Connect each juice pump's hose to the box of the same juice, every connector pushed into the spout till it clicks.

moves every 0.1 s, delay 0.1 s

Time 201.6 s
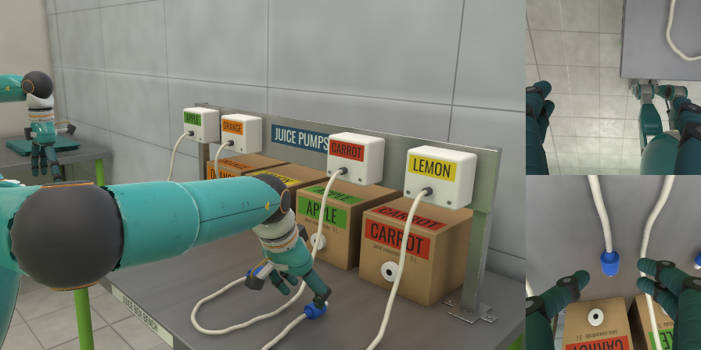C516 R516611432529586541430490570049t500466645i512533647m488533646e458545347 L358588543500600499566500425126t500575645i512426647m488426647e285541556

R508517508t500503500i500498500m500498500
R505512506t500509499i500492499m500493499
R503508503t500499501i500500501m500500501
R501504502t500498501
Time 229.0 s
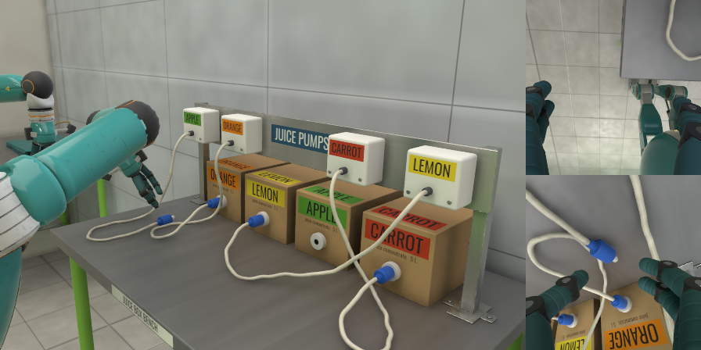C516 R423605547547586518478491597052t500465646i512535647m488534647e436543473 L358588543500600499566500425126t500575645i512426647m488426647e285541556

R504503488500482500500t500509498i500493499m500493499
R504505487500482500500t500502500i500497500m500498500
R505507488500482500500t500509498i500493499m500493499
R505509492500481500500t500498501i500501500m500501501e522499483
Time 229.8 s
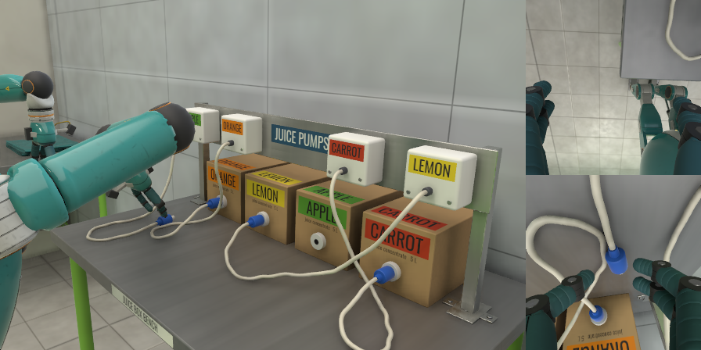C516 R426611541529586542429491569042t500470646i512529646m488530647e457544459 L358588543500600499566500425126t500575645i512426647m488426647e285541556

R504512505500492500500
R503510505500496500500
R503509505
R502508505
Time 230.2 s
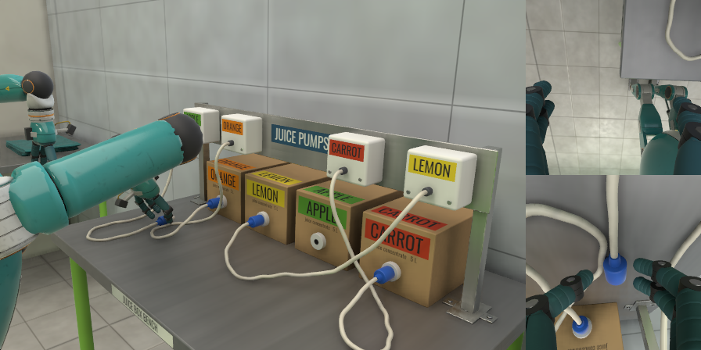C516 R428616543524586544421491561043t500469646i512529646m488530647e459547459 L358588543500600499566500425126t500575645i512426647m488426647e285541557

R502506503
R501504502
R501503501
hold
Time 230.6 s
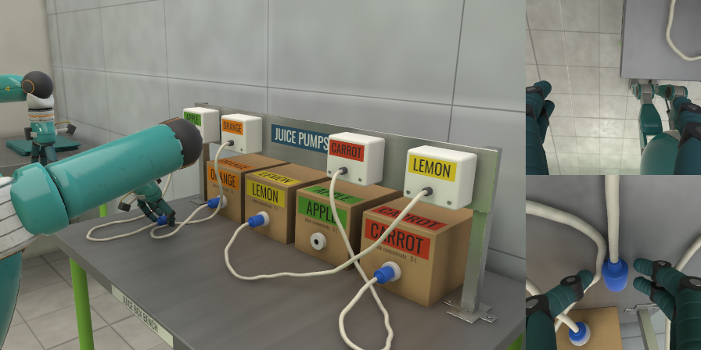C516 R428619544525586545422491561043t500469646i512529646m488530647e458549459 L358588543500600499566500425126t500575645i512426647m488426647e285541557

hold
hold
Rt500509500i500492500m500491500
Rt500512500i500488500m500488500
Rt500512500i500488500m500487500
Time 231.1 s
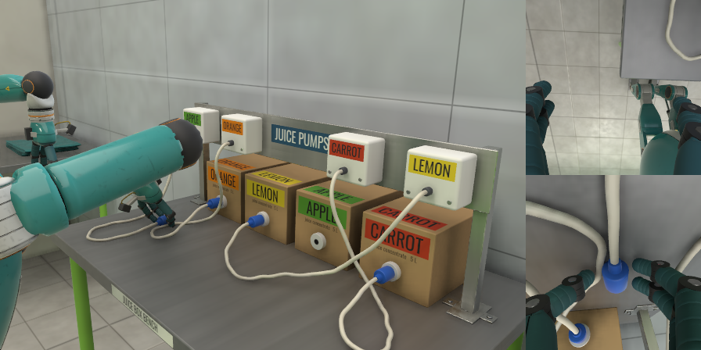C516 R428619544524586545422491561031t500476646i512524647m488523647e458549459 L358588543500600499566500425126t500575645i512426647m488426647e285541557

Rt500503499i500498499m500497499
Rt500515494i500489496m500489496
Rt500527487i500480492m500479491
Rt500534482i500474489m500473488
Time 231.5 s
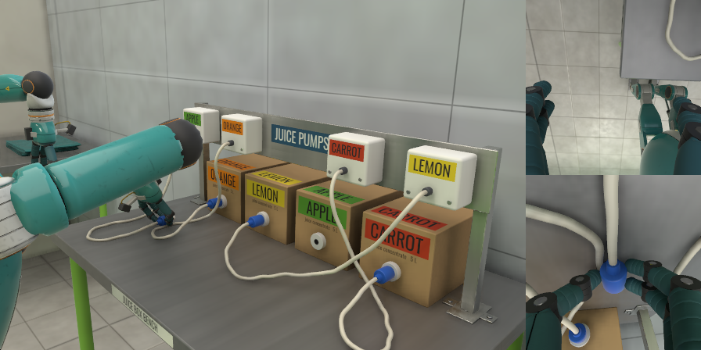C516 R428619544525586545422491561021t500481645i512519646m488519646e458549459 L358588543500600499566500425126t500575645i512426647m488426647e285541557

Rm500474489
R499495500
R497487499
R496476496e500484496
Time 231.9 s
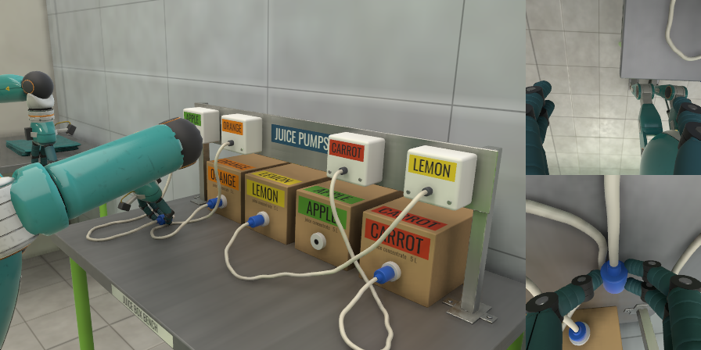C516 R428616544524586544422491561020t500482644i512519646m488519646e458548459 L358588543500600499566500425126t500575645i512426647m488426647e285541557

R496466494e500478492
R501462487e504475486
R510464478499501500500
R520471470499502500500
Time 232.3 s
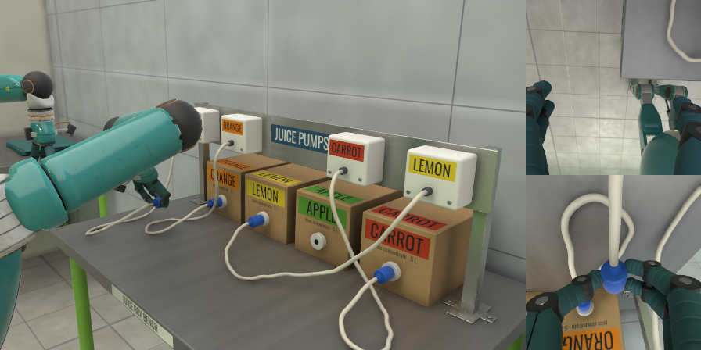C516 R428603540525586544422491561020t500482644i512519646m488519646e459540456 L358588543500600499566500425126t500575645i512426647m488426647e285541556

R528486464499503499500
R532495463
R534499463499502499500e521497461
R534500463499503499500e518497460
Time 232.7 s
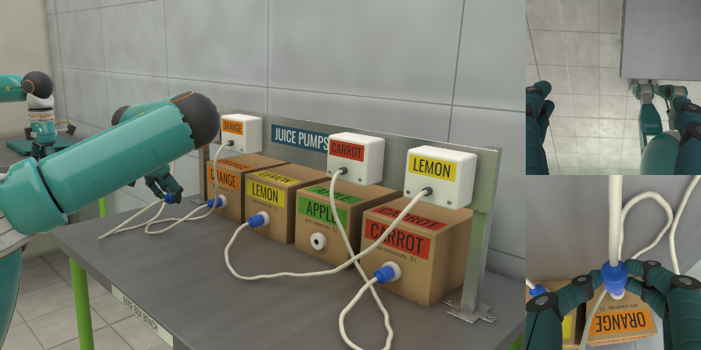C516 R443597522528586543424492564020t500482644i512519646m488519646e470535436 L358588543500600499566500425126t500575645i512426647m488426647e285541556

R534500462499503499500e517499457
R534501462498502499500e515501456
R534501463498502499500e512502456
R534501463499503499500e509503455
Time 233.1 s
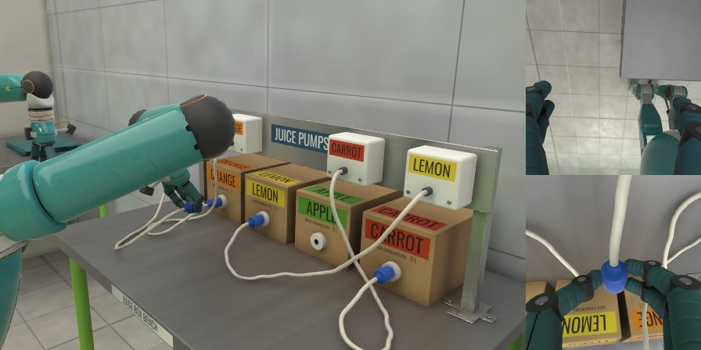C516 R456597507530586541426495567020t500482644i512519646m488519646e476535421 L358588543500600499566500425126t500575645i512426647m488426647e285541556

R534500463499503499500e507503452
R534500463499502499500e503503453
R534500463499502499500
R534501462499503499500
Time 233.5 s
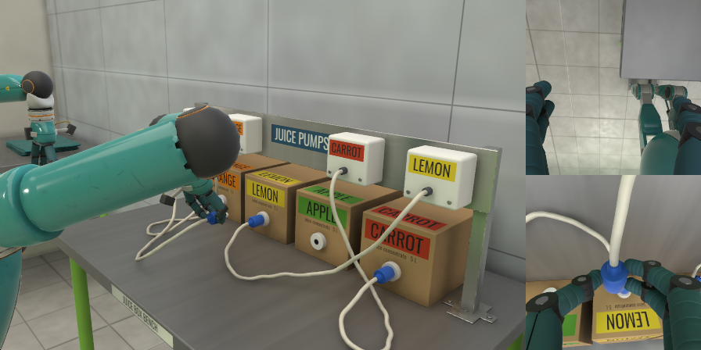C516 R473597488534586539429496570020t500482644i512519646m488519646e478537394 L358588543500600499566500425126t500575645i512426647m488426647e285541556

R534501462499503499500
R536502465499503499500
R538505469499502499500
R540510481499502499500
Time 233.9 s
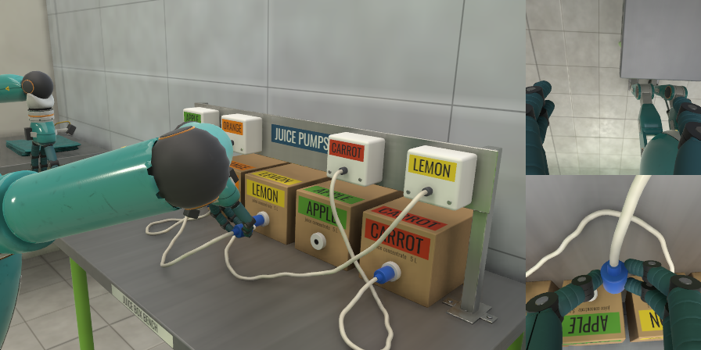C516 R487597475536586537431498572020t500482644i512519646m488519646e476540380 L358588543500600499566500425126t500575645i512426647m488426647e285541556

R542518497499502499500
R538522509499502499500e506504513
R530521516
R521515518
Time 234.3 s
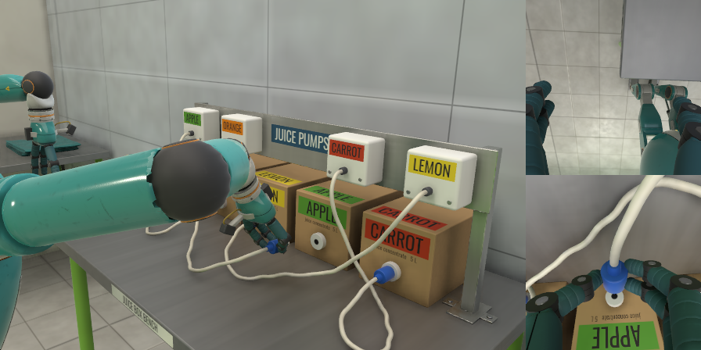C516 R506606475538586535433500574020t500482644i512519646m488519646e477543380 L358588543500600499566500425126t500575645i512426647m488426647e285541557

R514512513500500499500
R508507507
R503502503
hold
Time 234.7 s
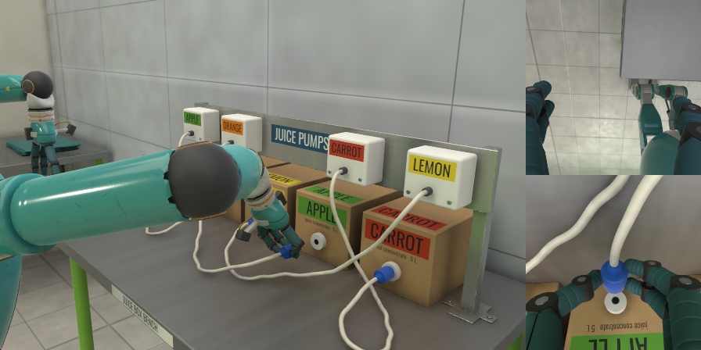C516 R510610479538586534433500574020t500482644i512519646m488519646e479545384 L358588543500600499566500425126t500575645i512426647m488426647e285541557

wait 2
R500500500
hold
R505501504501499499500
R512501508501498499500
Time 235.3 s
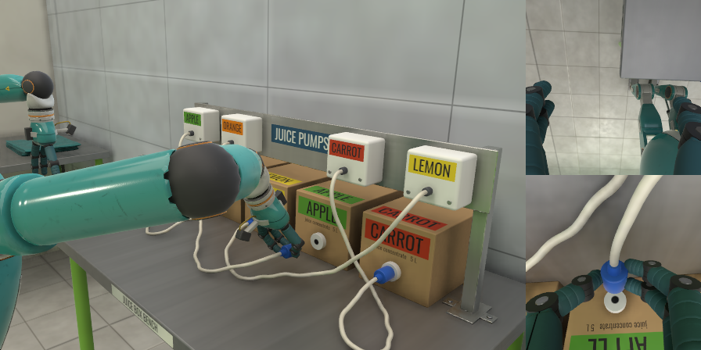C516 R510610479538586535433500574020t500482644i512519646m488519646e479545385 L358588543500600499566500425126t500575645i512426647m488426647e285541557

R516501511501497498500
R517501513502497498500
R514501512502498498500
R510500509501499499500
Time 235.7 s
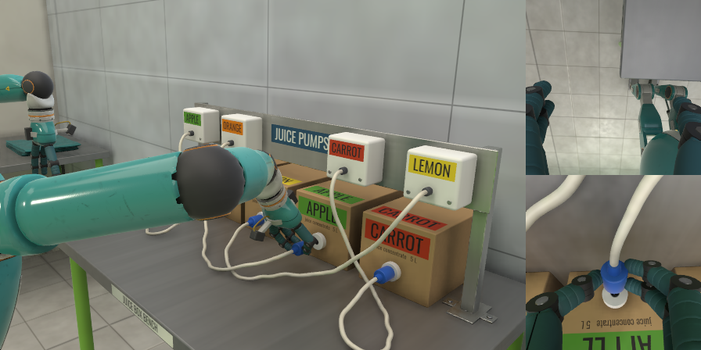C516 R518611485539584539430500571020t500482644i512519646m488519646e480547389 L358588543500600499566500425126t500575645i512426647m488426647e285541557

R508499508
R508499507
R505500505
hold
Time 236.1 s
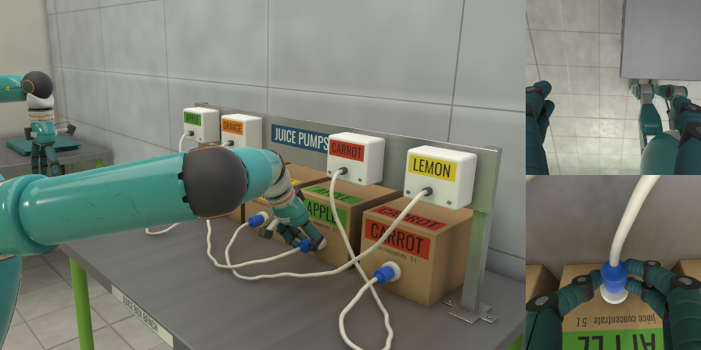C516 R520611488539584539430500571020t500482644i512519646m488519646e481547392 L358588543500600499566500425126t500575645i512426647m488426647e285541557

hold
hold
R506501505
R510501509
R512502511e501500512
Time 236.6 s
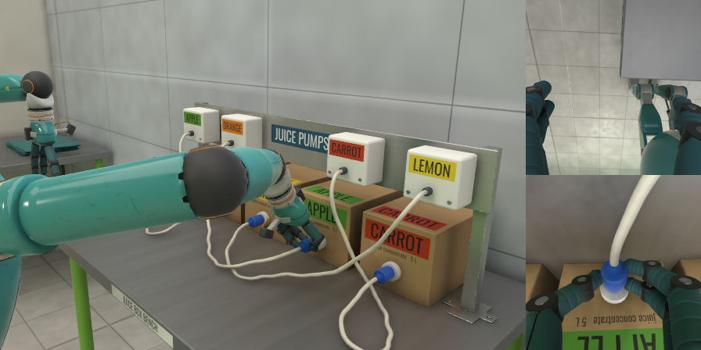C516 R521611489539584539430500571020t500482644i512519646m488519646e481548394 L358588543500600500566500425126t500575645i512426647m488426647e285541557

R513502512e501500513
R511503510
R509502507
R503501502
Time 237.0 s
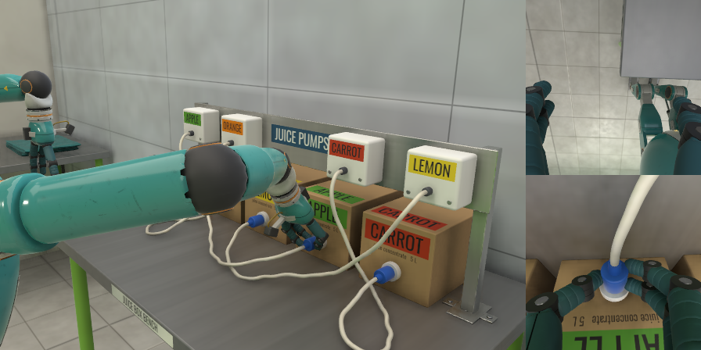C516 R523611490539584538429500571020t500482644i512519646m488519646e481548396 L357588542500600500566500425126t500575645i512426647m488426647e285541556

R497500497
R496500497
hold
R497500498
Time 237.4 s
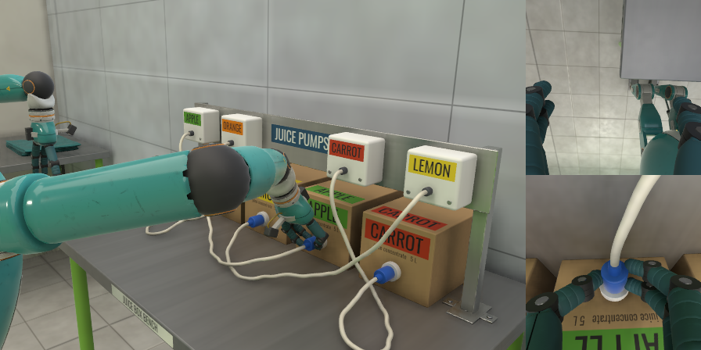C516 R523611490539583539430500571020t500482644i512519646m488519646e481547395 L358588543500600499566500425126t500575645i512426647m488426647e285541557

hold
Rt500524489i500480493m500480492
R499500499t500508497i500493498m500493498
R500499500t500499500i500501500m500501500
R498496498t500498500i500502500m500502500
R495491495t500497500i500503500m500503500
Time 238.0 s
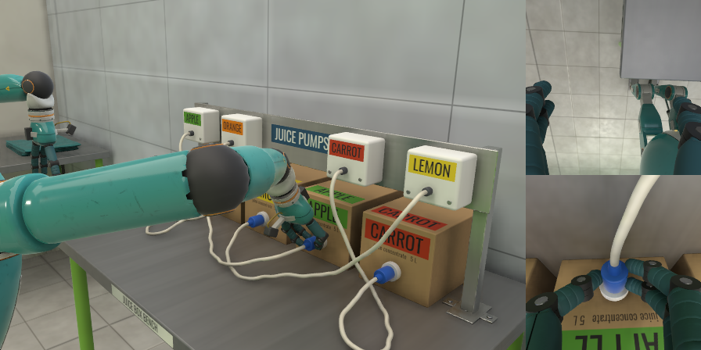C516 R523610490539583539430500571022t500481645i512521646m488520647e481547395 L358588543500600499566500425126t500575645i512426647m488426647e285541556

R491485492t500497500i500503500m500504500
R488481489t500488500i500511500m500512500
R484478486t500485501i500513500m500514500
R481475483t500487501i500511500
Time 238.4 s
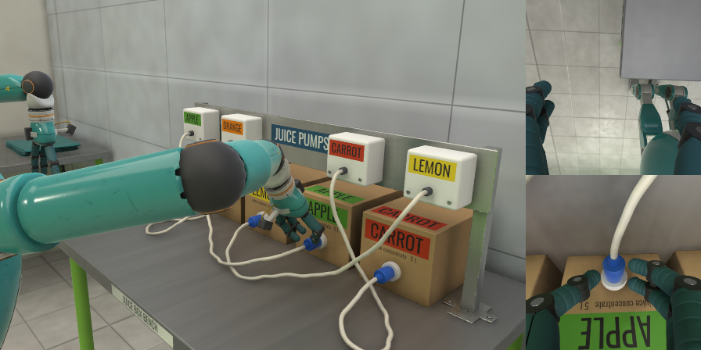C516 R519604487539583539430500571033t500475645i512526647m488525647e480545390 L358588543500600499566500425126t500575645i512426647m488426647e285541556

R477472480
R474473478500500501500m500503500
R472474477e489490475
R472476477t500499500i500501500e488490475
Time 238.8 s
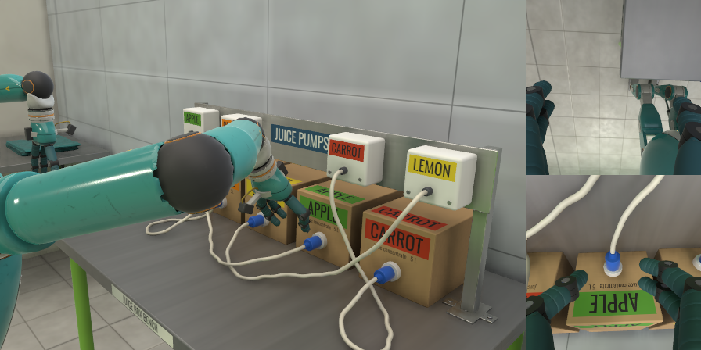C516 R508591477539583539430500571056t500463646i512536647m488536647e475540377 L358588543500600499566500425126t500575645i512426647m488426647e285541556

R475479479
R479482483
R485488488
R490492492
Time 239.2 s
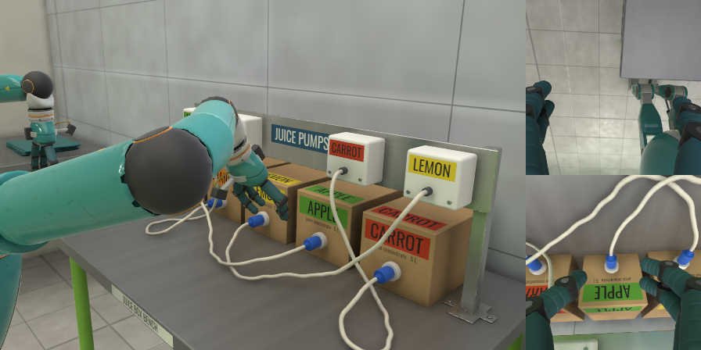C516 R498582468540583539430500571057t500462646i512537646m488537647e471538369 L358588543500600499566500425126t500575645i512426647m488426647e285541556

R495496496
hold
R500500500
hold
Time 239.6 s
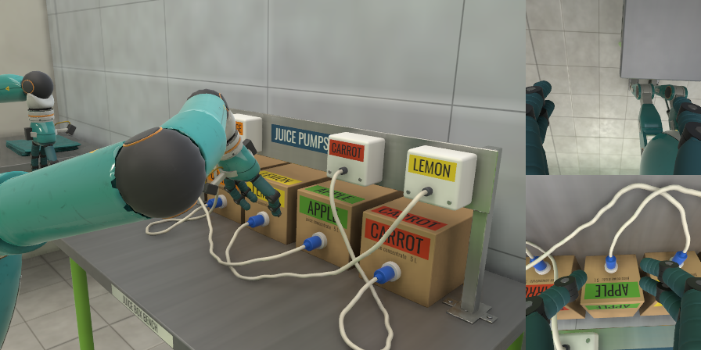C516 R496580466539583539430500571057t500462646i512537646m488537647e470538368 L358588543500600499566500425126t500575645i512426647m488426647e285541557

hold
hold
hold
hold
